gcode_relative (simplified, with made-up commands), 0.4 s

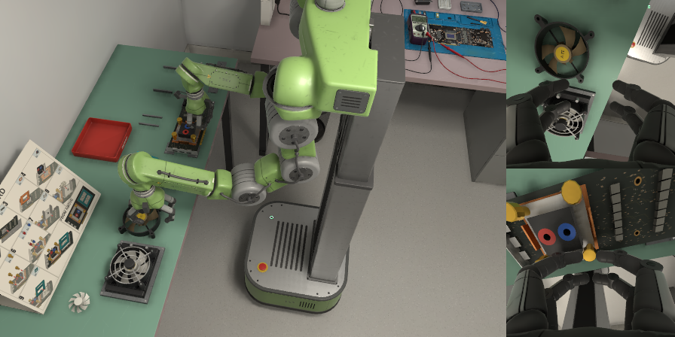R 428 -150 41, -7 1 -100, -20 -98 0, 16, tips 18 -17 131, 18 15 131, -18 10 131, -18 -10 131. L 458 298 115, 0 0 -100, -97 -24 0, 61, tips 18 38 141, 18 -38 140, -18 -39 140, -18 39 140. Base. Camera 43 892 1295, 11 -57 -82, -98 -18 0

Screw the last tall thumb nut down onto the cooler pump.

T1 G91 G1 X5.1 Y9.1 Z0.2 A0.0 B-0.4 C-32.8 S0.0
T1 M100 (thumb) 0.0 4.2 -1.0
T1 M100 (index) 0.0 -5.0 -1.3
T1 M100 (middle) 0.0 -3.8 -2.2
T1 M100 (ring) 0.0 3.4 -2.2
T2 G91 G1 X0.0 Y0.0 Z0.0 A0.0 B0.0 C0.0 S61.2
